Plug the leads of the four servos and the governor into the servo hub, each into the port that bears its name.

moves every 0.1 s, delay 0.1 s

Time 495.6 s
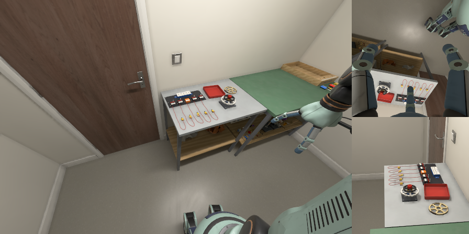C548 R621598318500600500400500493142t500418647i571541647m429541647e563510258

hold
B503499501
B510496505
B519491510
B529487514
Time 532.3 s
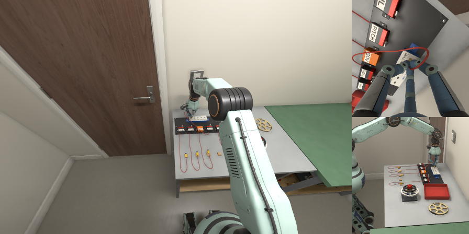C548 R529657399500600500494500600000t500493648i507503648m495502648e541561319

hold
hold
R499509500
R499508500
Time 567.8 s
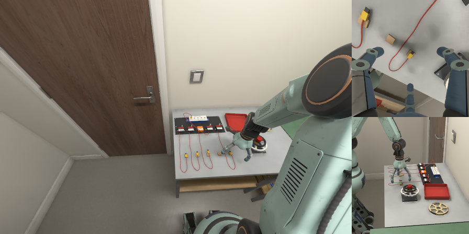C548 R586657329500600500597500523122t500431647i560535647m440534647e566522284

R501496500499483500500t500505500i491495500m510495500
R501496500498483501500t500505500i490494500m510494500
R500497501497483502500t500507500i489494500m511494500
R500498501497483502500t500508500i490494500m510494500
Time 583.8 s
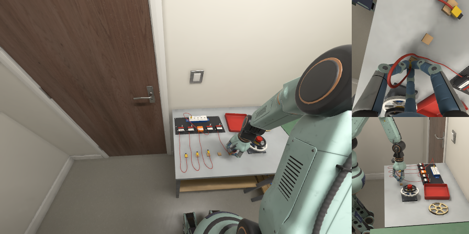C548 R584660329500600500494500600003t500490646i507505646m493505645e567523287

R500484507t500512494i490490492m509491493
R500493504
hold
hold
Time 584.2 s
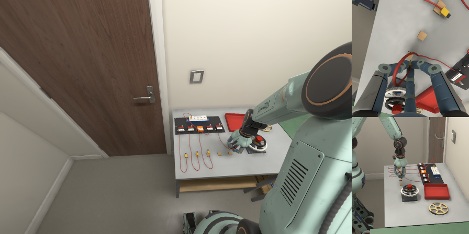C548 R584654331500600500494500600003t500490646i508505645m492504645e565521283

hold
R494491508500502500500t500511494i491491493m508492494
R488481517500504500500t500510495i493492495m506493496
R483473525500506501500t500509496i495493496m504494497
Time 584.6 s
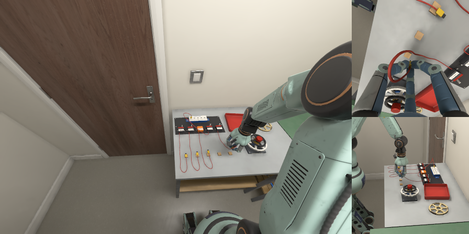C548 R582651333500600500496500600003t500490646i508505645m492504645e564521283

R480470529500507501500m503494497
R479469531500507501500i495493496
R478471532500507501500t500510495m504494497
R476477535500507501500i494492495m505494496
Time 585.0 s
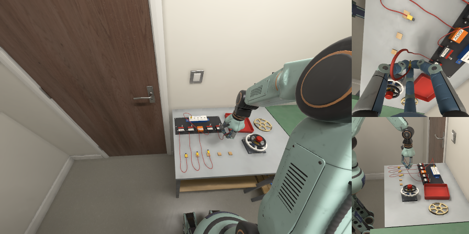C548 R573638346499600500506500600003t500489647i508505646m492503645e560519281

R473484538499507502500t500509495i495493496m504496497
R472491539500507502500t500510495i495492496m505495497
R472496540500507501500
R472499540500506501500
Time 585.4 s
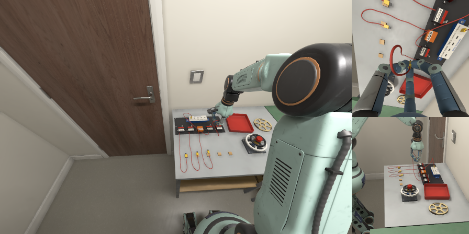C548 R561632363497600499517502599003t500490646i508505646m492503645e557523288

R472500541500506501500t500509495i496492496m503496497
R473500541501506501500t500510495i495491496m504496497
R472501540501506501500
R471503540501506502500t500509496i490495494m509496495
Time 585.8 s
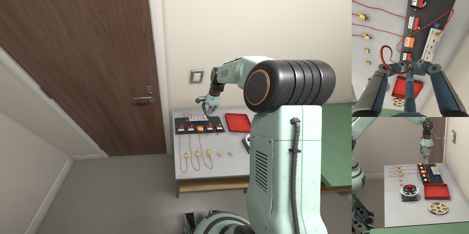C548 R549632381496600499526502596003t500490646i509504646m492503645e552533300

R473508539500505501500
R478520533500504501500
R483532525501504501500
R491534514501503501500
